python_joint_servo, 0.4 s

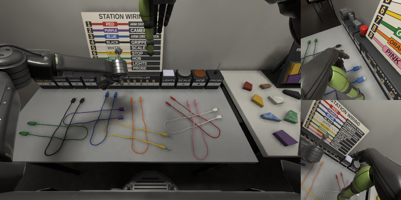R joints 117 16 -72 99 -97 106 -100, 426 1 1265, 0 0 -100, 100 0 0, 96, tips 15 -12 123, 21 106 124, 4 106 125, -13 107 122, -28 104 102. L joints 99 27 -118 91 -119 89 -15, 583 221 953, 43 -3 -90, -4 -100 2, 72, tips 15 12 123, 15 -106 124, 7 -44 74, -10 -40 66, -22 -39 59. Torso joints 451. Base. Head 0 51. Camera 100 1 1413, 62 0 -78, 0 -100 0
right.servo_j([2.049, 0.282, -1.258, 1.726, -1.696, 1.855, -1.741])
right.gripper.move(0.096)
right.move_thumb(0.015, -0.012, 0.123)
right.move_index(0.021, 0.106, 0.124)
right.move_middle(0.004, 0.106, 0.125)
right.move_ring(-0.013, 0.107, 0.122)
right.move_little(-0.028, 0.104, 0.102)
left.servo_j([1.725, 0.468, -2.067, 1.589, -2.077, 1.562, -0.255])
left.gripper.move(0.072)
left.move_thumb(0.015, 0.012, 0.123)
left.move_index(0.015, -0.106, 0.124)
left.move_middle(0.007, -0.044, 0.074)
left.move_ring(-0.010, -0.040, 0.066)
left.move_little(-0.022, -0.039, 0.059)
torso.move(0.451)
base.move(0.000, 0.000, 0.000)
head.move(0.002, 0.897)

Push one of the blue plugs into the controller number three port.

left.servo_j([1.711, 0.464, -2.072, 1.581, -2.086, 1.553, -0.249])
left.gripper.move(0.048)
left.move_thumb(0.015, -0.004, 0.125)
left.move_index(0.015, -0.088, 0.126)
left.move_ring(-0.010, -0.041, 0.066)
left.move_little(-0.022, -0.039, 0.060)
